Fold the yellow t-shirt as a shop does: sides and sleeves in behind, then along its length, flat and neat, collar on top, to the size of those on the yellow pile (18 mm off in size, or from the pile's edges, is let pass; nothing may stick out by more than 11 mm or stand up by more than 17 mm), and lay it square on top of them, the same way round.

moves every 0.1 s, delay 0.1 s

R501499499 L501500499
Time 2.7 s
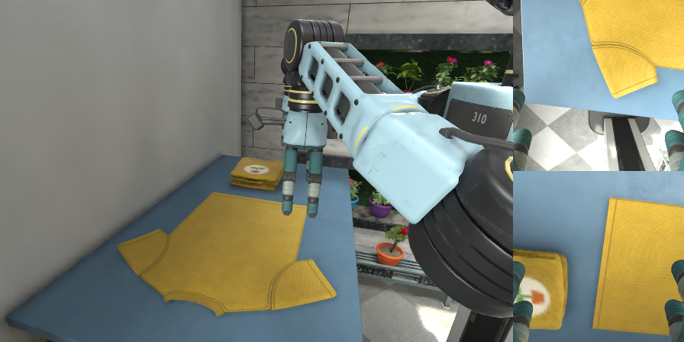C521 R531555467500600500485500401112t519434631i519566631m481566631r481434631e595532495 L521550353500600500515500599112t519566631i519434631m481434631r481566631e546527288

B504500500
B514500500
B527500500
B538500500
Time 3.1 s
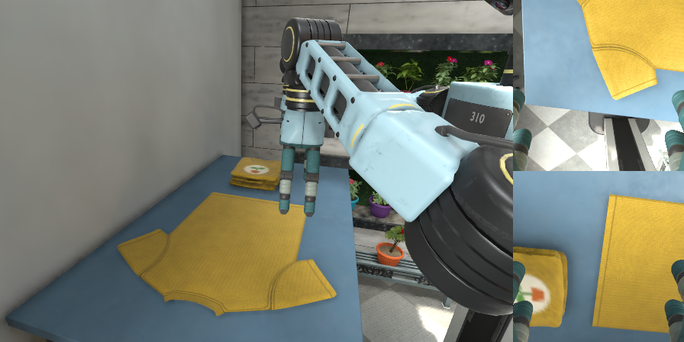C521 R527555468500600500485500401112t519434631i519566631m481566631r481434631e589532496 L517549353499600500515500599112t519566631i519434631m481434631r481566631e541527289

B544500500
B544500501
B540500501
B530500500
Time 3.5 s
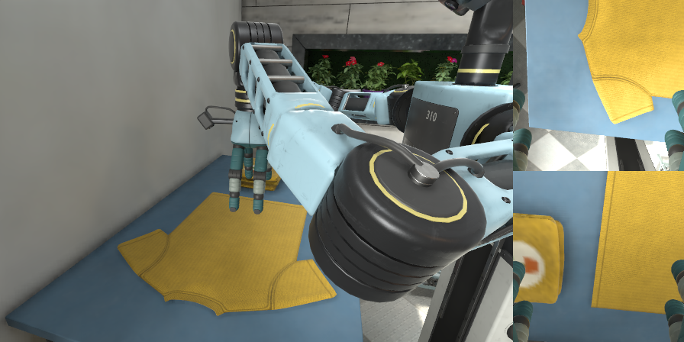C521 R507556470501600500485500401112t519434631i519566631m481566631r481434631e572532498 L497550356500600499515500599112t519566631i519434631m481434631r481566631e523527292

B517500500
hold
hold
hold
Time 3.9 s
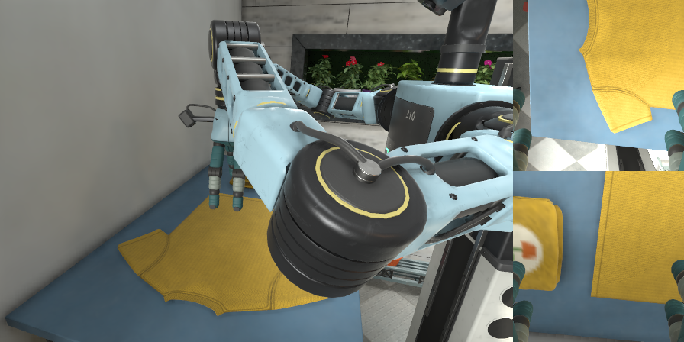C521 R504555471500600500485500401112t519434631i519566631m481566631r481434631e568532499 L494550357500600500515500599112t519566631i519434631m481434631r481566631e519527292

hold
hold
L499500500
hold
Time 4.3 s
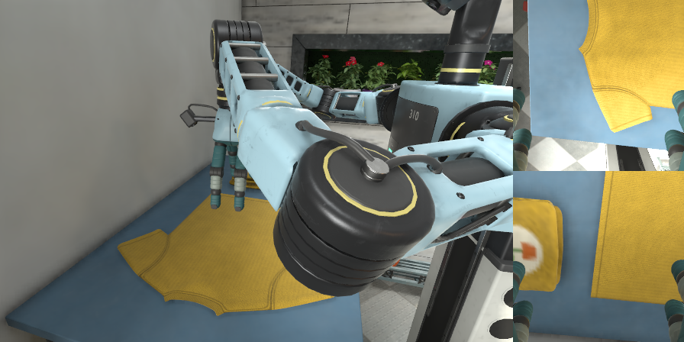C521 R503556471500600500485500401112t519434631i519566631m481566631r481434631e567532499 L494550357500600499515500599112t519566631i519434631m481434631r481566631e519527292

hold
hold
hold
hold
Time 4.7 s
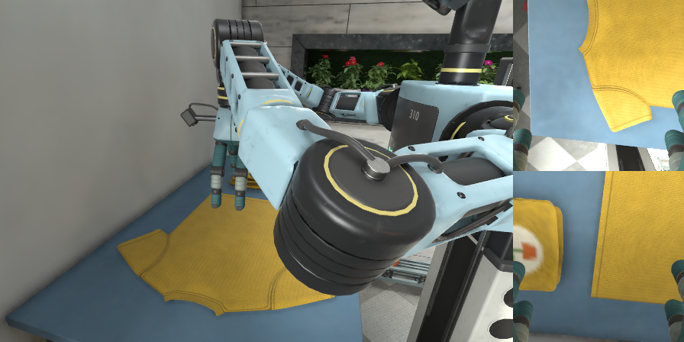C521 R504555471500600500485500401112t519434631i519566631m481566631r481434631e568532499 L494550357500600500515500599112t519566631i519434631m481434631r481566631e519527292

R504501498500496500500e503496502 L504502500500496500500e500495498
R507503497500491500500e506493504 L508505501500492500500e502492494
R511505495500487500500e510492506 L511508502500487500500e504488491
R513507494500484500500e511492506 L513509502500484500500e505490490
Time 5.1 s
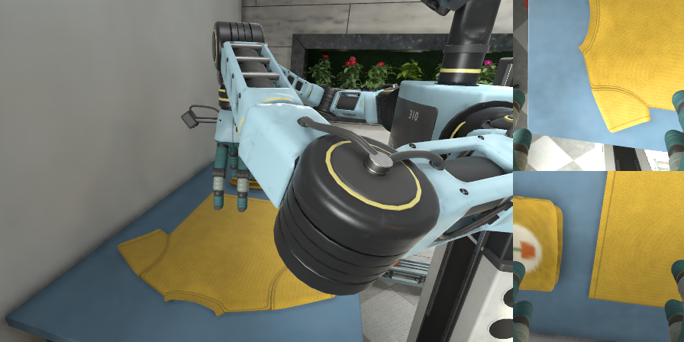C521 R505556470500600500492500400112t519434631i519566631m481566631r481434631e569530500 L495551357500600499509501600112t519566631i519434631m481434631r481566631e520525291

R514509493500482500500e512495506 L514511502500481500500e505489491
R515510493500479500500 L516512503500479500500e505490491
R517510492500477500500 L517514503500477500500e505489492
R518511492500476500500 L519514503501476500500e506488491
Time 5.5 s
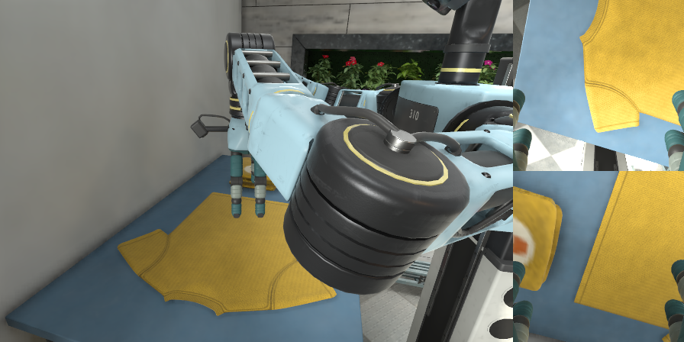C521 R509559468500600500513500401112t519434631i519566631m481566631r481434631e573529502 L500555358500600499487501599112t519566631i519434631m481434631r481566631e521522288

R519512491500475500500 L520515504501475500500e504492495
R519512491500474500500 L520516504501474500500e503497496
R520512491500473500500 L521516504500473499500
R520513491500473499500 L521517504500473499500
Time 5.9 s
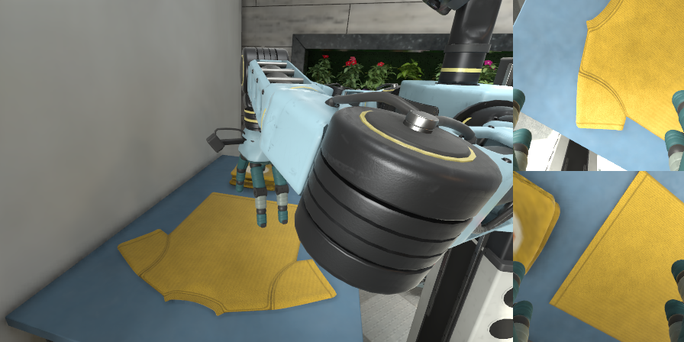C521 R515563466500600501539501408112t519434631i519566631m481566631r481434631e578530504 L505560359499600500461500592112t519566631i519434631m481434631r481566631e522520286

R520513491499472499500 L521517504500473499500
R520513490500472499500 L521517504500473500500
R520513490499472500500 L521517504500473500500
R520512491500473500500 L521516504500473500500
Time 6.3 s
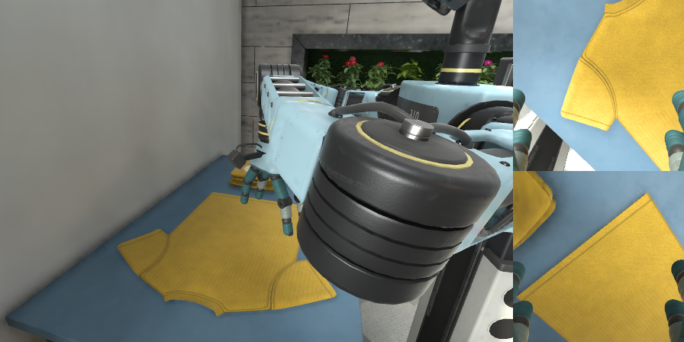C521 R520567463500600500564500424112t519434631i519566631m481566631r481434631e582530505 L512565361500600499436500577112t519566631i519434631m481434631r481566631e522521286

R520512491500474500500 L520516504501473500500
R519512491500475500500 L520516504501474500500
R518511491500476500500 L519515504500475500500
R517511492500477500500 L518514504500477499500
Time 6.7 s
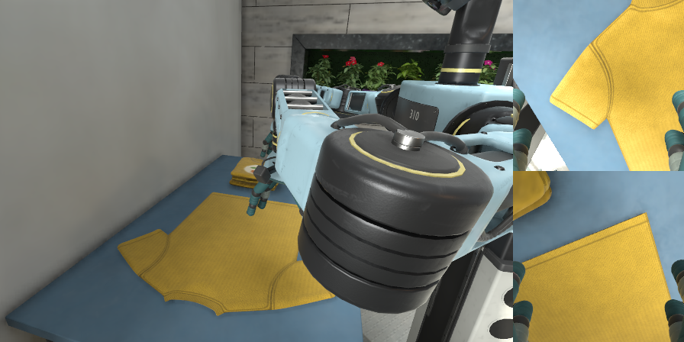C521 R526571460500600500583501444112t519434631i519566631m481566631r481434631e586530506 L518570362499600500417500556112t519566631i519434631m481434631r481566631e522523286

R516510493500478499500 L517513503500479499500
R515509493500480499500 L515512503500480499500
R513508494500482499500 L514511502500482500500
R512507494500485500500 L512509502500485500500
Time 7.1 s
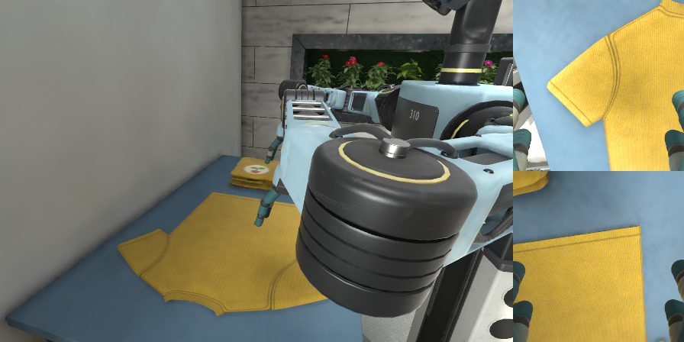C521 R531574458500600500593500464112t519434631i519566631m481566631r481434631e589530506 L522574363500600500407500536112t519566631i519434631m481434631r481566631e521525287

R508505496500489500500 L509506501500490500500
hold
hold
hold
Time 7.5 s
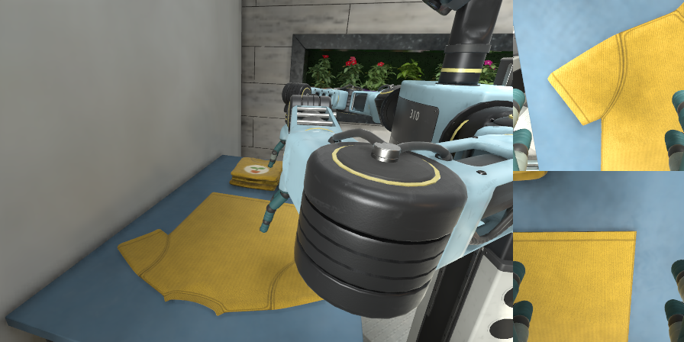C521 R532576457500600500596500473112t519434631i519566631m481566631r481434631e590530506 L524576364500600500404500527112t519566631i519434631m481434631r481566631e521525288

hold
L501500499
hold
hold
R502499499
L502500499
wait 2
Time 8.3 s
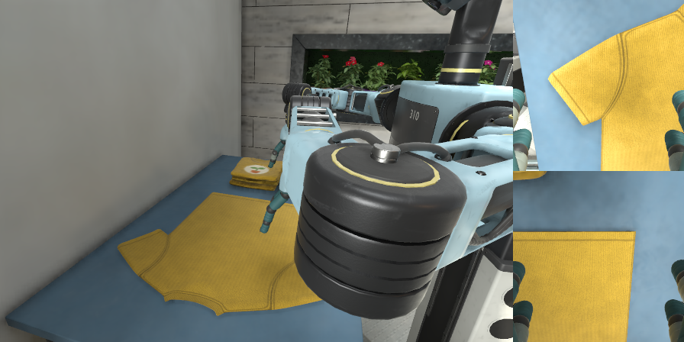C521 R533576457500600500596500473112t519434631i519566631m481566631r481434631e590530506 L524576364500600500404500527112t519566631i519434631m481434631r481566631e521525288

R501499499 L501499499
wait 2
R502501499t500502501i500496501m500496501r500504501 L502502499t500497501i500504502m500504502r500496502
R503504498t500507502i500489503m500489503r500511503 L503505499t500493502i500511503m500511503r500489503
R503507498t500503501i500495502m500495502r500505502 L504508499t500497501i500505501m500505501r500495501
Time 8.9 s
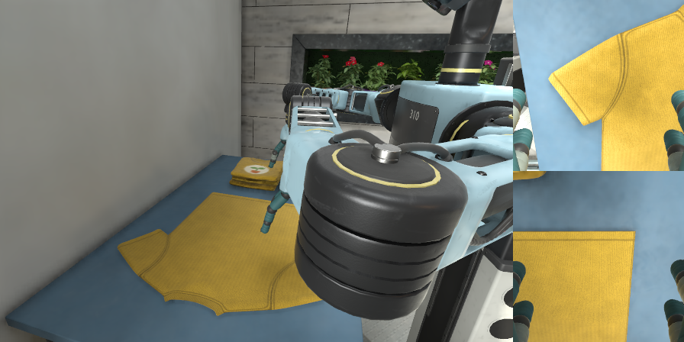C521 R533576457500600500596500473110t519437632i519562632m481562632r481438632e590530506 L525576363500600499404500528110t519563632i519437633m481437633r481563632e521526288

R504509498t500509502i500486503m500486503r500514503 L505509500t500491502i500514503m500514503r500486503
R504510498t500501499i500501498m500501498r500499498 L505510500t500500499i500498499m500498499r500502499
R504511498t500503501i500495501m500495501r500505501 L505511500t500494501i500509502m500509502r500491502
R504512498t500498498i500505497m500505497r500495497 L506512500t500501498i500496497m500496497r500504497
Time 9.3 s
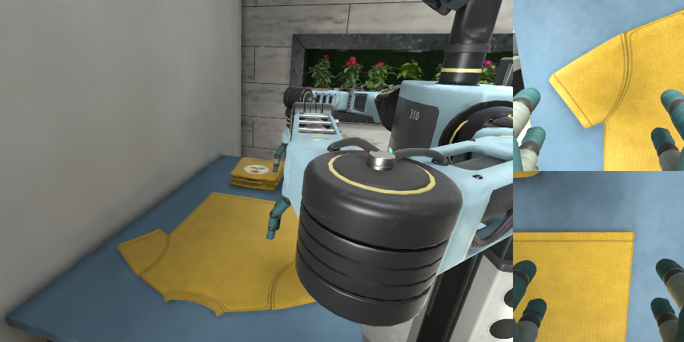C521 R534579457500600500596500473098t519441633i519556633m481556633r481444633e591530506 L526579364500600499404500527098t519558633i519444634m481444634r481556634e521527288

R505512497t500501498i500501498m500501498r500499498 L506513500t500499498
R505513497t500500498 L507513500t500500498i500496497m500496497r500504497
R505514497t500503499i500499499m500499499r500502499 L507514500t500497499i500501498m500501498r500499498e500504499
R506515497t500505500i500497499m500497499r500503499 L507515500t500495500i500503499m500503499r500497499e500504499
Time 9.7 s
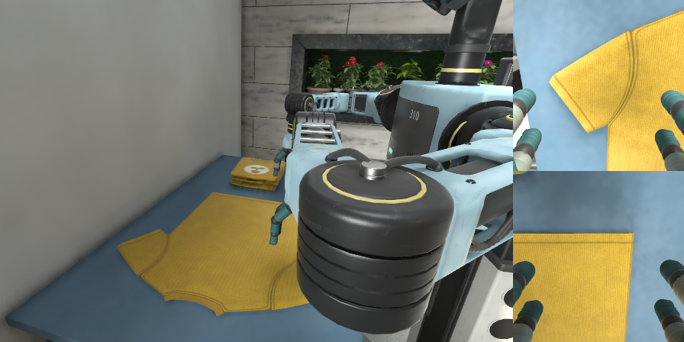C521 R535583456500600500596500473098t519443631i519556632m481556631r481444631e592531506 L528584364500600499404500528097t519556631i519443631m481443631r481557631e521529288

R506515497t500505500i500496500m500496500r500504500 L507515500t500494500i500504500m500504500r500496500e500505499
R506515497t500505500i500496500m500496500r500504500 L508516500t500494500i500505500m500505500r500495500e500507500
R506515497t500505500i500490500m500490500r500505500 L508516500t500495500i500505500m500505500r500495500e499507502
R505516497t500505500i500496500m500496500 L508516500t500495500i500505500m500505500r500495500
